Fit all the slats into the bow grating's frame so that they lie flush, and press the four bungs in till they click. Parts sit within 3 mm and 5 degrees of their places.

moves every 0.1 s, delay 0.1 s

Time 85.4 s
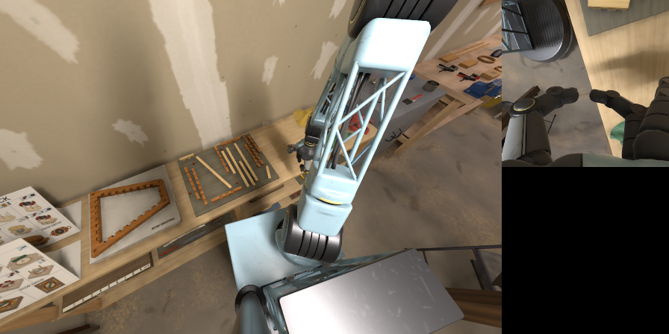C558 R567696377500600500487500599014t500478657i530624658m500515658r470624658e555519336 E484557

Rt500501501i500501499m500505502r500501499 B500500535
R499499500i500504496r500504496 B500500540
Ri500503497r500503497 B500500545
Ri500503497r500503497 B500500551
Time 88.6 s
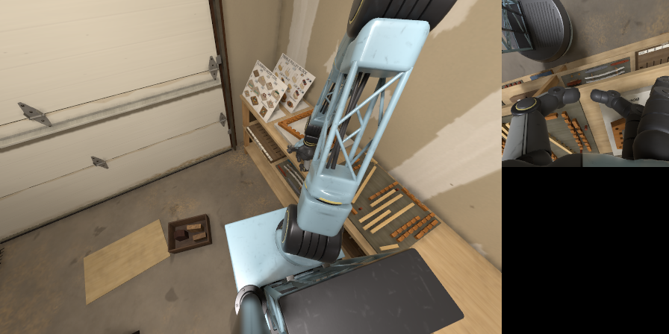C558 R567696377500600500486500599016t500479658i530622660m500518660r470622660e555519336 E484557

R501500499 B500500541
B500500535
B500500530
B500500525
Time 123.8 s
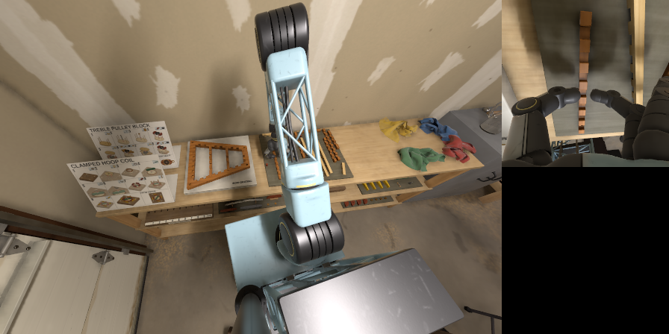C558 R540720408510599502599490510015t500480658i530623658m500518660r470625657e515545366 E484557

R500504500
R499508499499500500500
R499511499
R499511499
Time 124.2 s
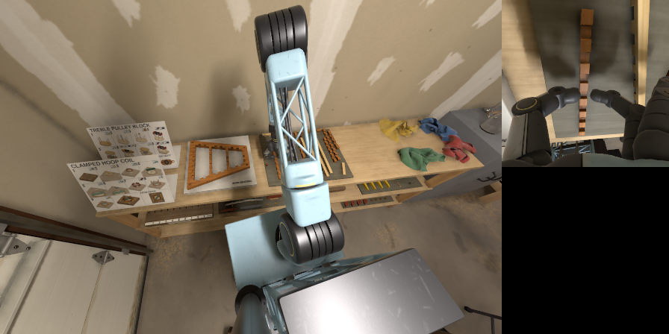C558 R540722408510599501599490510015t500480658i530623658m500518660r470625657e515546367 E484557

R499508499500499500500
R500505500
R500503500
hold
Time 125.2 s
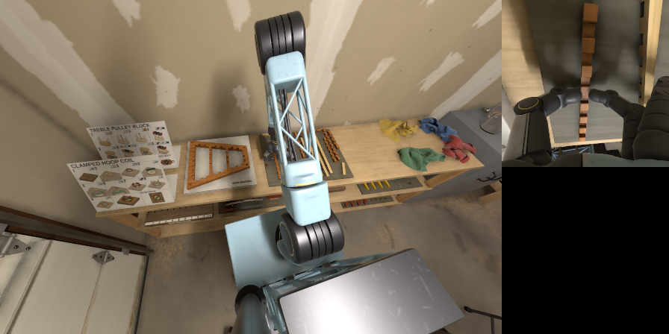C558 R540726408510599501599490511009t500483658i530623659m500515661r470625657e515549369 E484557

Rt500500499i500499500m500496498r500497502
Ri500497502r500495504
Rt500502499i500497503r500495505
Ri500499501r500492506
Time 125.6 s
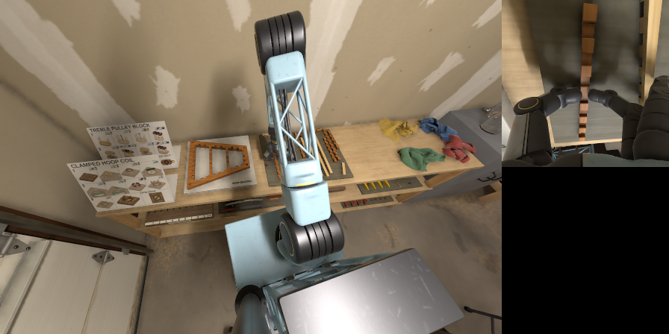C558 R540726408510599501599490511009t500482658i530619662m500514661r470622659e515549369 E484557

Rr500492506
Rr500493505
R500499500t500503499i500499500m500495498r500496503
R500492500t500505497i500497502m500492496r500493504e501494495
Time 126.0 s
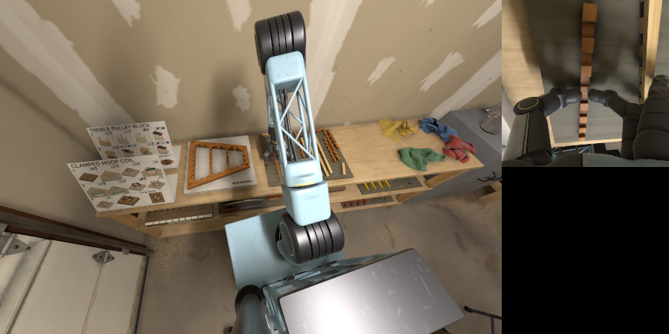C558 R540726408510599501599490511009t500482658i530618663m500514661r470614666e515549369 E484557

R500484500i500495504r500492505e500487490
R499472500t500506497i500492505m500491496r500492505e497479482
R495464500i500492505r500492505e493475476
R484463499500500499500i500494504r500492504e484475472
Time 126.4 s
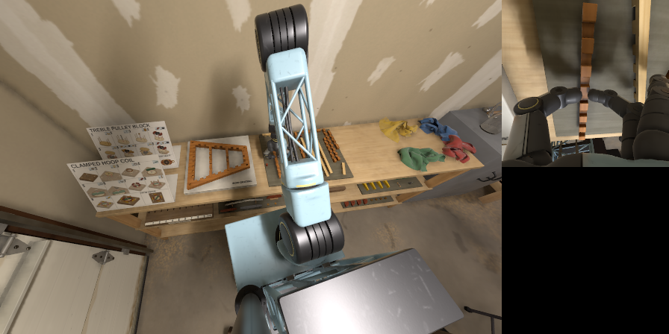C558 R540720407510599501599490511008t500482658i530613667m500514661r470606671e515545365 E484557

R470467499i500492505r500493504
R452478499
R438487499499500499500i500495503m500491495r500496502
R432493498
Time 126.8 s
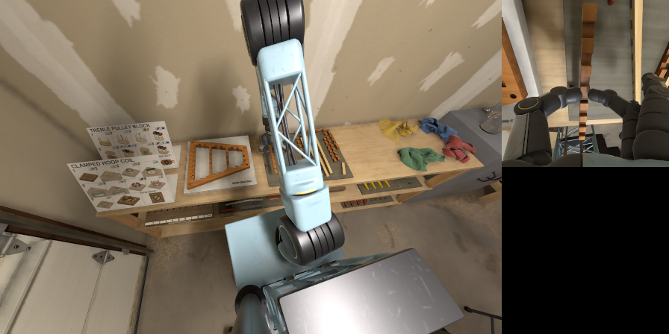C558 R525706407511599501599489511008t500482658i530602673m500514661r470597675e501536352 E484557

R431495498500499498500i500498501
R432496498
R431497498
R431498498
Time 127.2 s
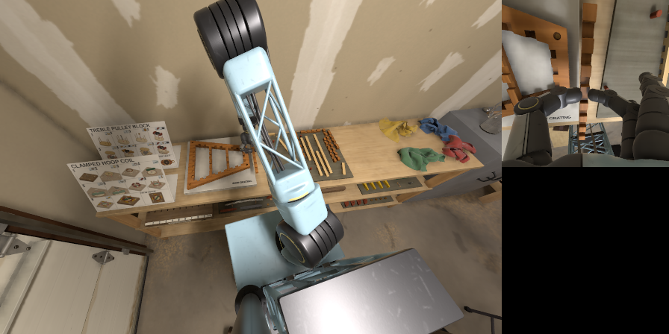C558 R500704407513599501599487511008t500482658i530601674m500514661r470595676e486538345 E484557

R432499498500499499500
R432501498
R431503497
R432505498500500500500
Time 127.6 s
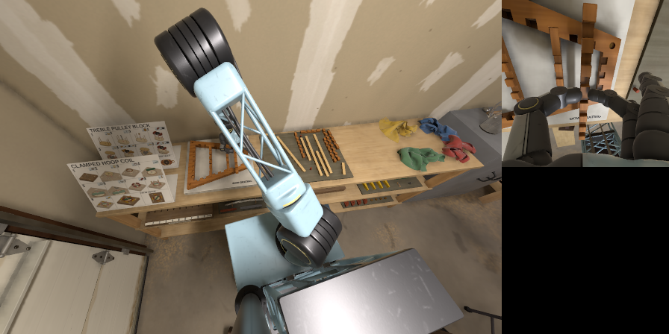C558 R471703407514599501598486512008t500482658i530600674m500514661r470595676e470543337 E484557

R432506498
R433507498500499499500
R437507498
R448510498
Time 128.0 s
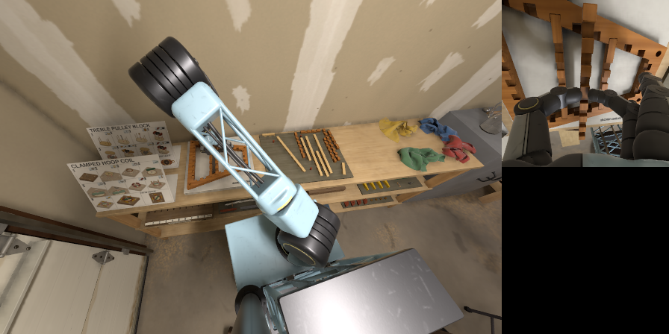C558 R443706406515599501598485512008t500482658i530600674m500514661r470595676e455552331 E484557

R462512499
R480514500
R493514500
R499509500
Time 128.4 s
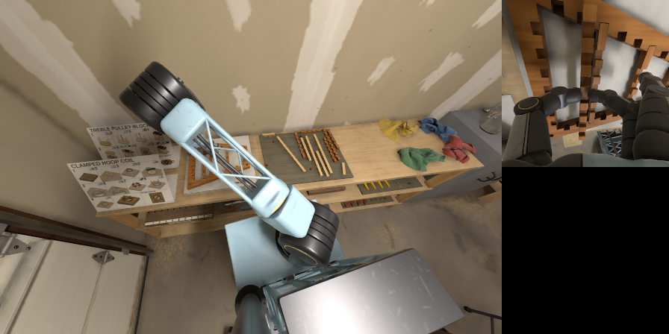C558 R426710406516599501598484513008t500482658i530600674m500514661r470595676e447561330 E484557

hold
hold
hold
hold
hold
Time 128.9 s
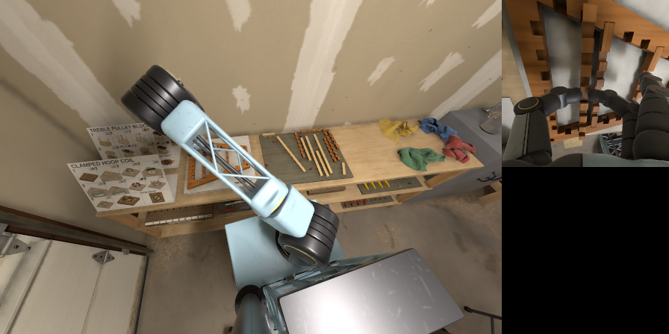C558 R425713406515599501598485513008t500482658i530600674m500514661r470595676e447562330 E484557

hold
R500501500500500498500
R500503500500501496500
R500504499
R500503500
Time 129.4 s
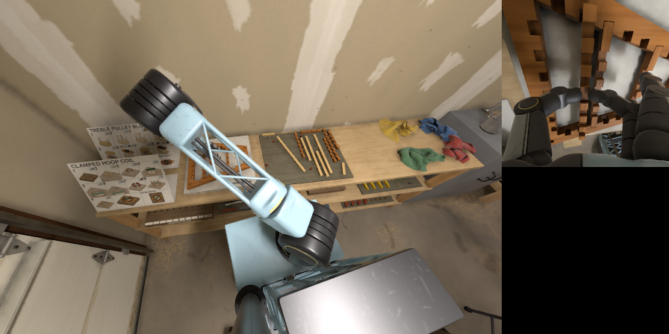C558 R425714406519598501598481512008t500482658i530600674m500514661r470595676e445564330 E484557

R501502501
R501503500
R499503499
R498502499
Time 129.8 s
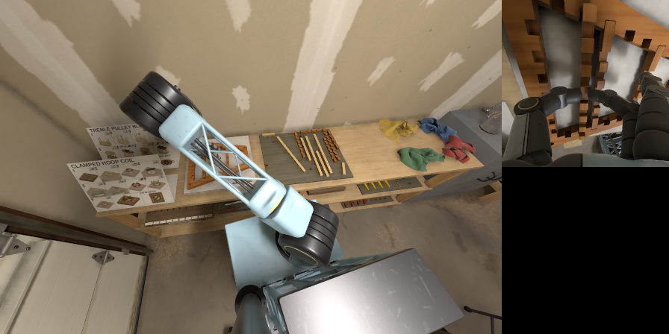C558 R425715405519598501597481512008t500482658i530600674m500514661r470595676e444565330 E484557

R499502500500500501500
R501504501500500502500
R502504501500500503500
R502503500499500504500
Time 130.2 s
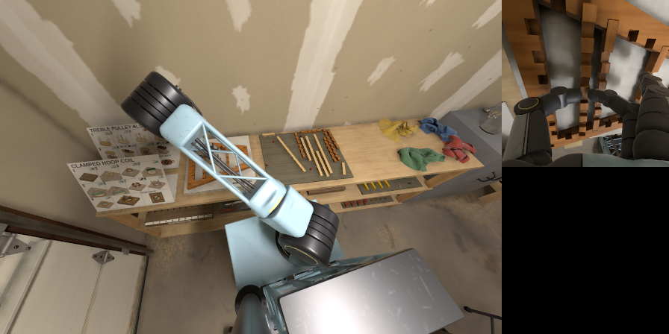C558 R425716406517598501598483512008t500482658i530600674m500514661r470595676e444566331 E484557

R502503500499500504500
R502504501500500503500
R501504500500500503500
R501504500499500503500
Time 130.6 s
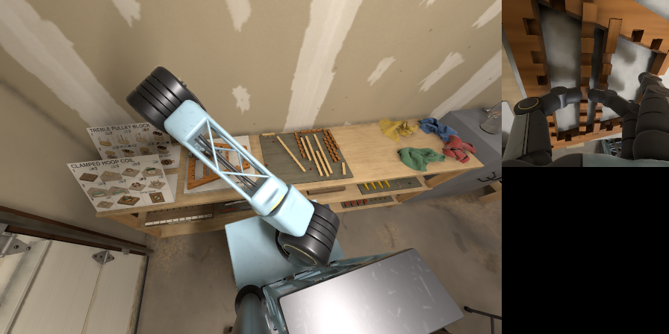C558 R425718406513599501598487512008t500482658i530600674m500514661r470595676e447564333 E484557

hold
hold
hold
Rt500503499m500496498
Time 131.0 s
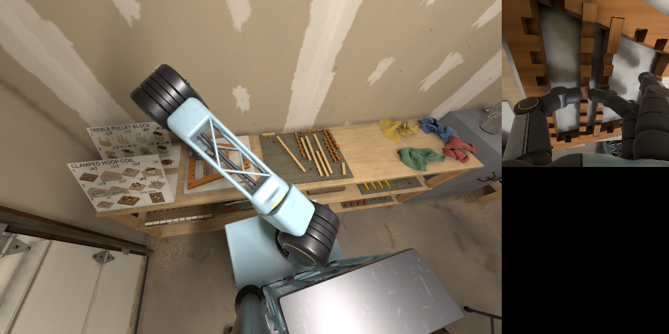C558 R425719406510599500599490512008t500482658i530600674m500514661r470595676e449564335 E484557

Rt500499500m500499500
Rm500501500
Rt500499500
Rt500498500i500502499m500502500r500502499
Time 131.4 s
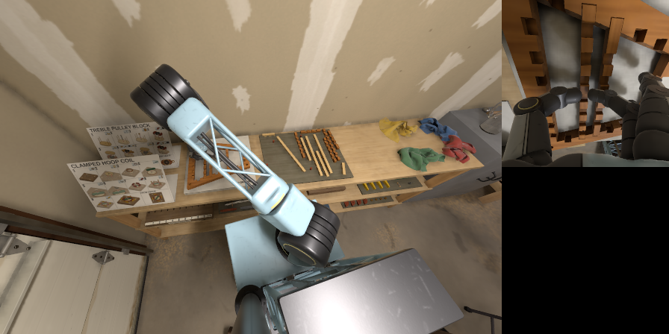C558 R425719406510599500599490512009t500482658i530600674m500514661r470595676e448564335 E484557

Rt500497500i500513492m500505500r500515492
Rt500498499i500518488m500504499r500519489
Ri500518487r500519488
Ri500512491r500516489
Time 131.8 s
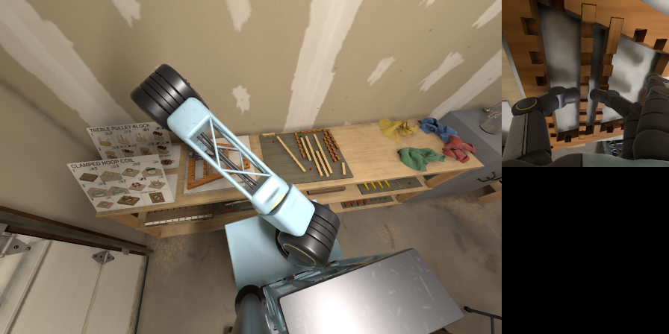C558 R425719406510599500599490512015t500480658i530613666m500518661r470609669e448564335 E484557

Ri500508493r500512491
R501496500i500505496r500508494
R501489500r500503497
R506480501i500504496
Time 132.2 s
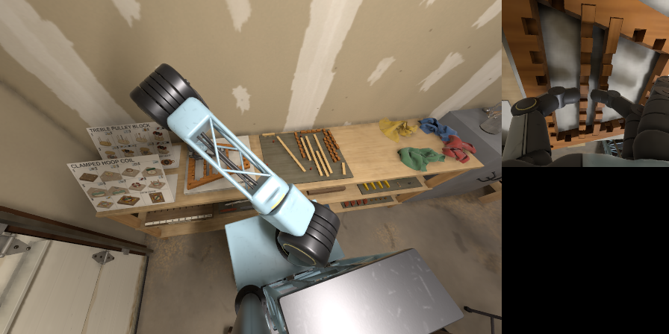C558 R426718406510599500599490512016t500480657i530622660m500519660r470623659e449564335 E484557

R517474502i500502498
R534476505t500501500m500498499
R551484508t500502499i500500499m500495498r500497502e529475510
R561493509500500500500t500501500i500503498m500499499r500501500
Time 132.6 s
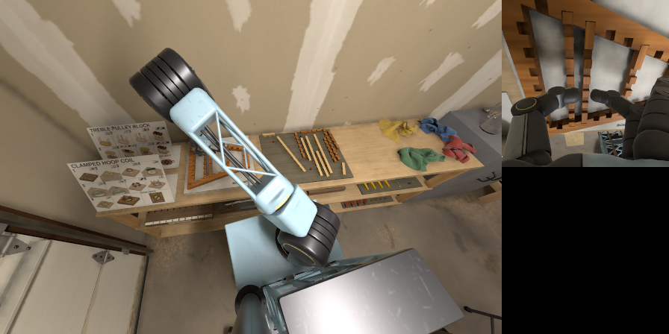C558 R435708407510599500599490512015t500480657i530622660m500518660r470624657e454556334 E484557

R566496509t500502500i500502498m500497499r500499501
R566496508500500501500t500500501i500505496m500501501r500503498
R567496509m500501501
R567497510r500501499
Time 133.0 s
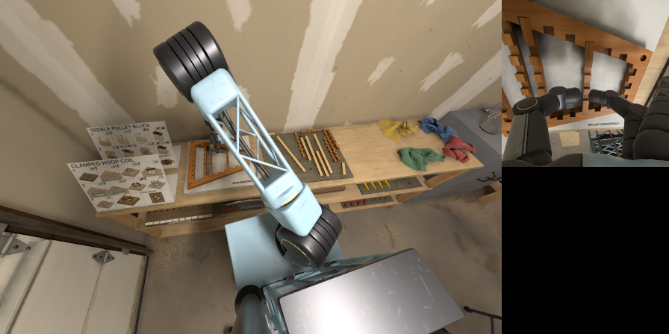C558 R462707410509600501599491512011t500481657i530625657m500516659r470624657e468547340 E484557

R567497510
R566497509
R567497509500501500500
R567497509
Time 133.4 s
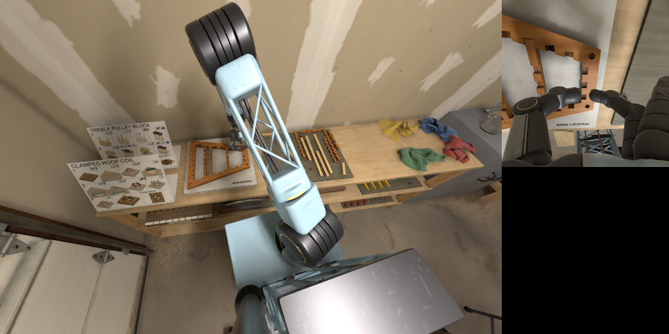C558 R490706414509600500599491512012t500481658i530623658m500517660r470624657e483542348 E484557

R567498510
R567499509500500500500
R566499509
R566498509
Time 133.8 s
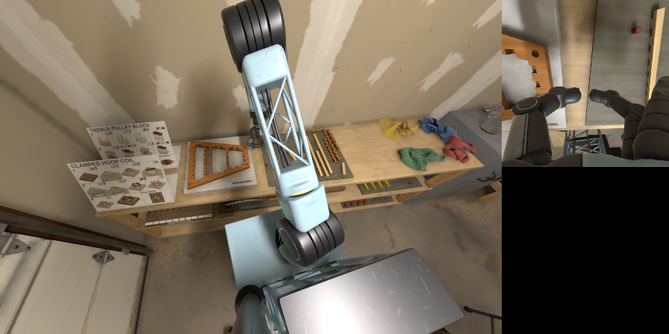C558 R518705417508600500599492512012t500481658i530623658m500517660r470625657e499539355 E484557

R566499509
R566499510
R567500510500501501500
R567500509e548503511
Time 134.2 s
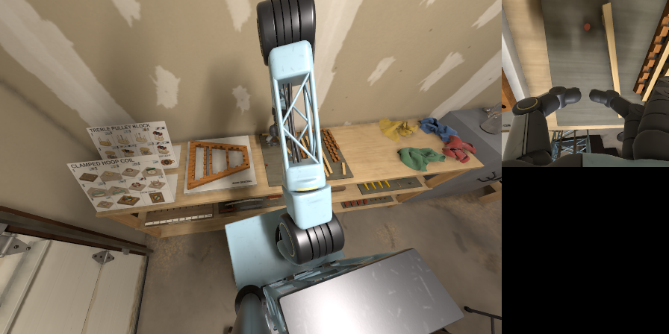C558 R545705421508600500599492512012t500481658i530623658m500517660r470625657e516539360 E484557

R567501509e547505510
R566502509501500500500
R566503509
R567504509
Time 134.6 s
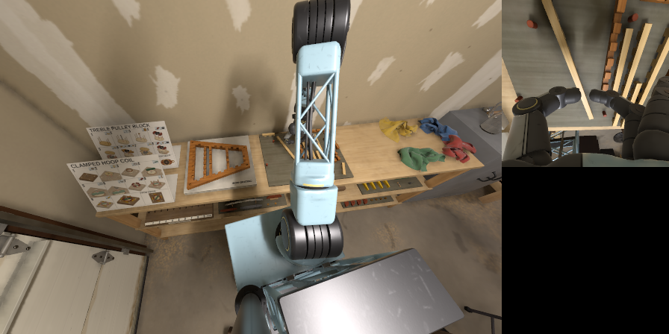C558 R573705424507600500599493511012t500481658i530623658m500517660r470625657e536541365 E484557

R567503509
R566504509
R566504509
R566504509501500501500
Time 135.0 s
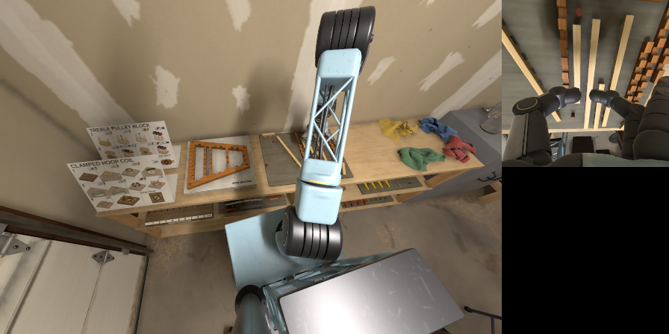C558 R601707428507600500599493511012t500481658i530623658m500517660r470625657e553546368 E484557

R565503509
R559506507
R548511506
R533518505
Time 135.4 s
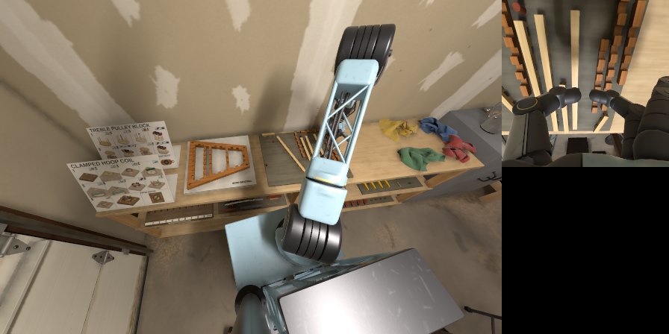C558 R626709431505600500599495511013t500481658i530623658m500517660r470625657e570554370 E484557

R520524503
R509524501
R502519500
R499511500
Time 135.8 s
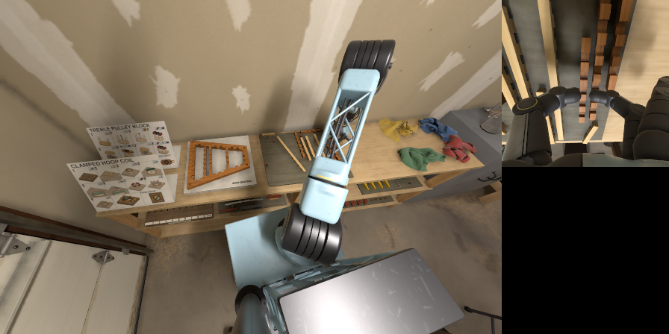C558 R634719431506600500599494511013t500481658i530623658m500517660r470625657e579564374 E484557

R499505500
hold
R499500500500501500500
hold
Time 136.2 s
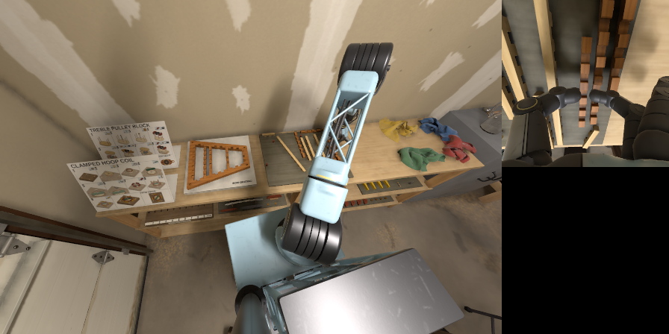C558 R634720432506600501599494511013t500481658i530623658m500517660r470625657e579565374 E484557

hold
hold
R500503499
R500507498
R500510498
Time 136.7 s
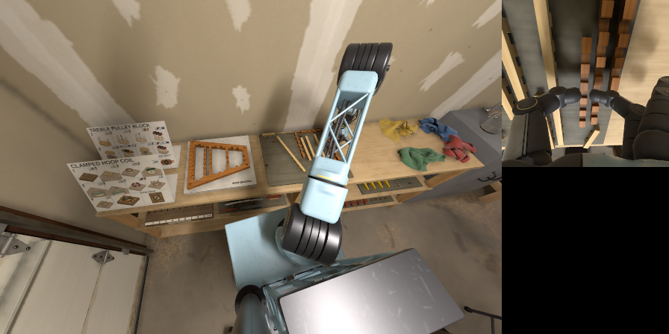C558 R634721432506600501599494511013t500481658i530623658m500517660r470625657e579565374 E484557

R500511498
R500509499
R500506500500501500500
R500502500
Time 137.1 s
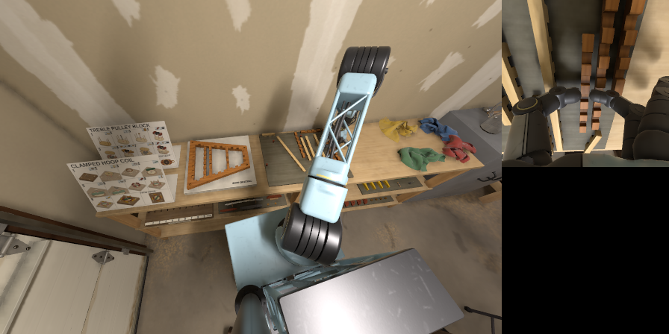C558 R634725431506600500599494511013t500481658i530623658m500517660r470625657e580568375 E484557

hold
Rt500502500m500499500
Rt500505500m500495500
hold
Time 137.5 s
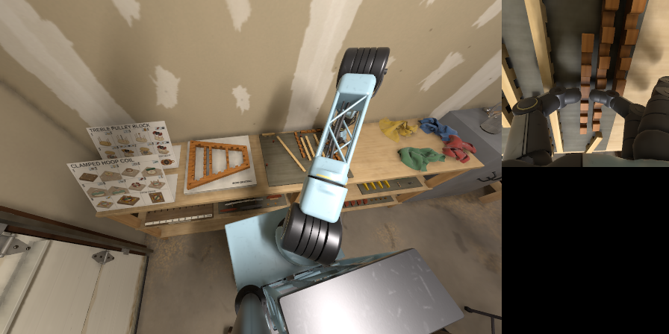C558 R634725431506600500599494510012t500481658i530623658m500516660r470625657e580568376 E484557

Rt500505500m500495500
Rt500500499i500501499m500498498
Rt500502498i500499501m500495497r500496504
Rt500504497i500495504m500492495r500493506
Ri500491507r500493506
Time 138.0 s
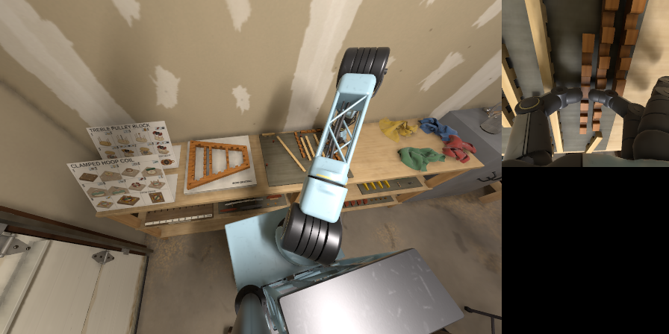C558 R634725431506600500599494510009t500483658i530622659m500515660r470624657e580568376 E484557

Rt500505497i500491507m500491496r500492506
Ri500492506r500492506
Ri500492505r500492506
Ri500492505r500492505
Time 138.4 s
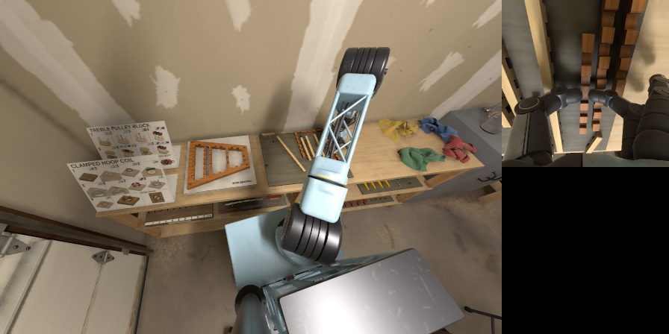C558 R634725431506600500599494510008t500483658i530613666m500515660r470615665e580568376 E484557

Ri500493505r500492505
R500499500i500492505r500492505
R500492500i500495503r500492505
R500484500i500501499r500493504
